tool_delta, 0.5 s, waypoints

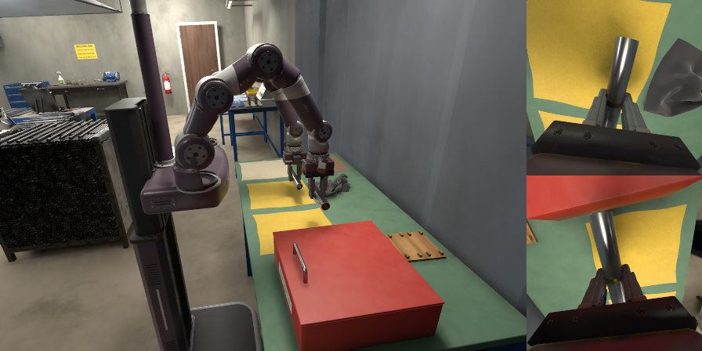R 165 470 910, 0 100 0, -99 0 -13, 30. L 116 541 1210, -1 100 -1, 99 1 14, 29. Base. Camera 631, -2 40 92, 100 4 0

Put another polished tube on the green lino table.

R501500499500500500470 L499500499500500500471 B467551502
